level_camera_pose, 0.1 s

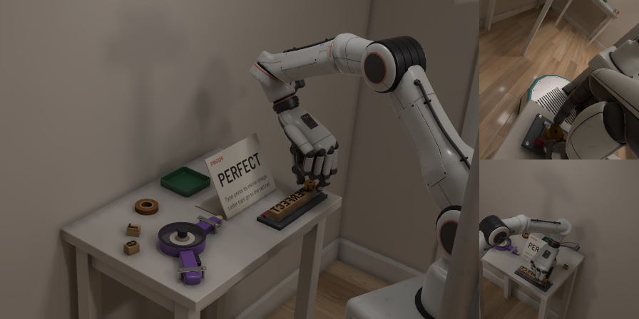R 233 944 1717, -1 100 0, 79 0 -61, 18, tips 21 39 176, 23 91 178, 10 64 99, -14 59 88, -31 57 80. Camera 993, 3 46 89, 100 -6 0
R558736679499600500579500439018t500500500i500500500m500500500r500500500l500500500

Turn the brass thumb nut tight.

R558736679499600500579500439016t500501501m499498506r500500503l500500502
